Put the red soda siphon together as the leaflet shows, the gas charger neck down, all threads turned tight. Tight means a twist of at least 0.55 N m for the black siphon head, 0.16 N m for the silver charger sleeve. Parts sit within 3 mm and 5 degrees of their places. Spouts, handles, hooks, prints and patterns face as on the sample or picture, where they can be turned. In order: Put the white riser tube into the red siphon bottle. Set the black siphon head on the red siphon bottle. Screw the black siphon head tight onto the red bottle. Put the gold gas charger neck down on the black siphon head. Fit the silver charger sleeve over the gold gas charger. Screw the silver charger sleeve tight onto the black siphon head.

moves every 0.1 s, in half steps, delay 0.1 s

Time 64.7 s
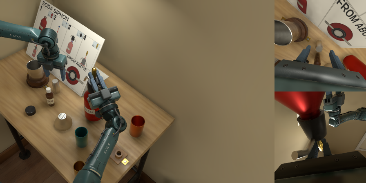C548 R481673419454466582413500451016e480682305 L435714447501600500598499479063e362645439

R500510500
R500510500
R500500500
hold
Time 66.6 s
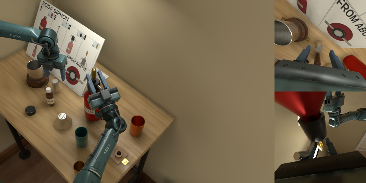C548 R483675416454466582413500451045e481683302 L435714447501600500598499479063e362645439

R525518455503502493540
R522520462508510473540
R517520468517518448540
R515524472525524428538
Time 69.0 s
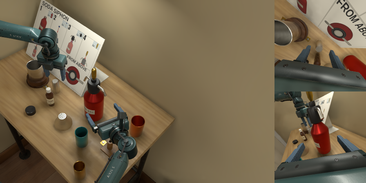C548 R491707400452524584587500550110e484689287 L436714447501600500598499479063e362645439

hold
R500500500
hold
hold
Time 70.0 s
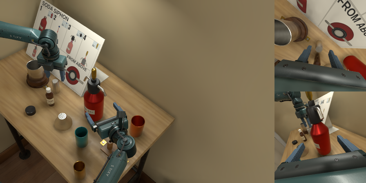C548 R488708406452524584587500550110e483688291 L435718446501600500598499481050e362646439

R466516559 L494548495499496502500
R465518561 L497544497
R470516555 L500534500
R480510539500502500500 L500524500
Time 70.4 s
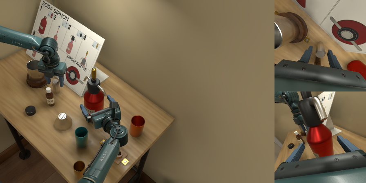C548 R482712417452524584587500550110e477685303 L434725446500600500598500482050e363649439

R487506523 L500516500
R496504509 L501508498
hold
R500502500
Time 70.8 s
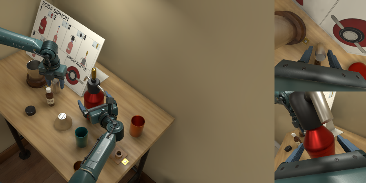C548 R480712420452524585587500549110e476684307 L434728445500600500598500482050e364650439

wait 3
R500500500500500500462 L499500502500500500469
hold
L500500500
hold
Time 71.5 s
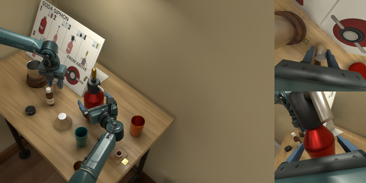C548 R480713420452524585587500549110e476684306 L434728446500600500598500482030e364649439

hold
hold
hold
hold
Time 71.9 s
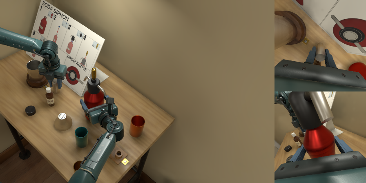C548 R480713420452524585587500549084e476684306 L434728445500600500598500482029e364650439

hold
hold
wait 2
L500480500
L501456498500498500500
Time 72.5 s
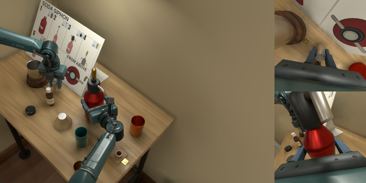C548 R480713420452524585587500549083e476684306 L434726445500600500598500482029e363649439

L510426493500490500500
L518408484500482500500
L529396476500476500500
L535396468500470500500
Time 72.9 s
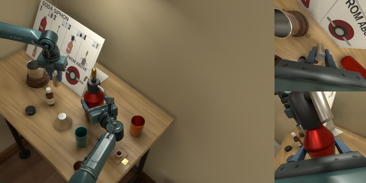C548 R480712420452524585587500549083e476684307 L439705441500600500600500496029e363645439

L543396465500464500500e541476506
L544400463500462500500e548474505
L547402460500462500500e556472504
L550402459498460499500
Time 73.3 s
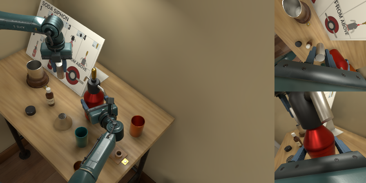C548 R480712420452524585587500549083e476684307 L449684433500600501597500524029e373640440

L554404459498458499500
L557406458500460500500
L560412455500462500500e577448485
L568414454498464499500e574422477
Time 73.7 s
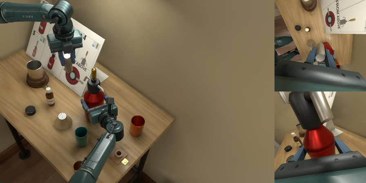C548 R480712420452524585587500549083e476685306 L459666425500600500588500548029e389632439

L574422455500468500500e572412467
L579432453500470500500e575416458
L582454456500476500500e575440453
L580474465501482498500
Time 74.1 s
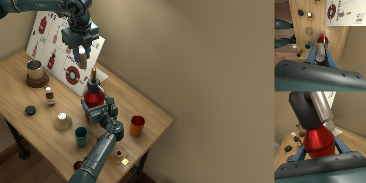C548 R480712420452524585587500549083e475684307 L476652416499600500575500566029e405615430

L565490473501488498500
L545498483501492498500
L520502494
hold
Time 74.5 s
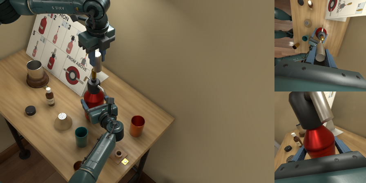C548 R480712420452524585587500549083e476684307 L486651412500600501571499571029e415613424

L500500500
hold
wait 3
L490504511
L479508521
